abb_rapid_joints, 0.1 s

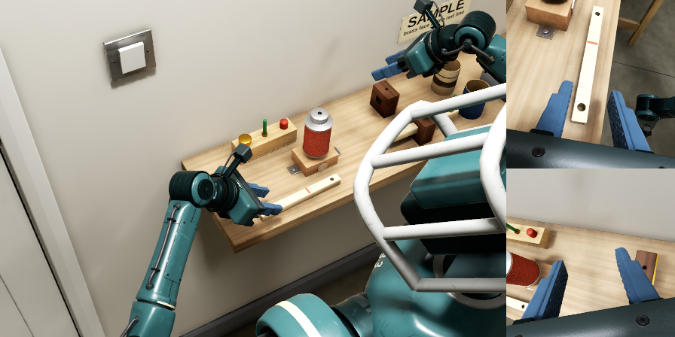R joints 50 57 -29 102 -105 73 6, 564 -291 175, 60 38 -71, 44 -89 -10, 52. L joints 42 33 -41 102 85 -74 138, 457 40 55, 3 -75 -66, -100 -3 -1, 38. Torso joints 381. Base. Camera -217 445 1084, 56 -31 -76, -48 -88 1
T_ROB_R: MoveAbsJ [49.9,56.7,-28.8,101.9,-105.3,73.4,5.8], vmax, fine, tool0;
T_ROB_R: g_MoveTo 51.6;
T_ROB_L: MoveAbsJ [41.6,32.8,-41.4,102.3,85.0,-73.9,138.2], vmax, fine, tool0;
T_ROB_L: g_MoveTo 38.2;
Set_torso [381.2];
Set_base [0.0,0.0,0.0];

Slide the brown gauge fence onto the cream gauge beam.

T_ROB_R: MoveAbsJ [53.1,54.9,-32.7,98.8,-112.3,77.4,12.2], vmax, fine, tool0;
T_ROB_L: MoveAbsJ [41.6,32.8,-41.4,102.4,84.9,-73.9,138.2], vmax, fine, tool0;
Set_base [0.0,-0.1,0.0];
